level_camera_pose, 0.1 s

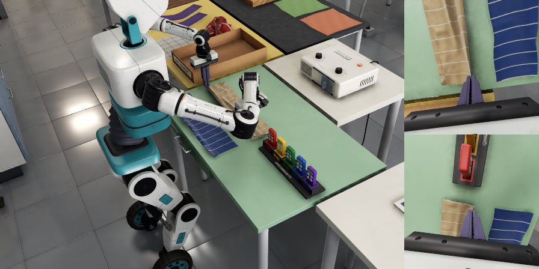R 106 1215 1431, 0 100 0, -89 0 -45, 2. L -87 1215 1812, 0 100 0, -89 0 -45, 2. Base. Camera 1999, -6 65 76, 100 9 0
R526804608500600500411500455002 L478804703500600500411500455002 B500500500

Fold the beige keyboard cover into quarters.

R522808605500600500411500455026 L473808700500600500411500455026
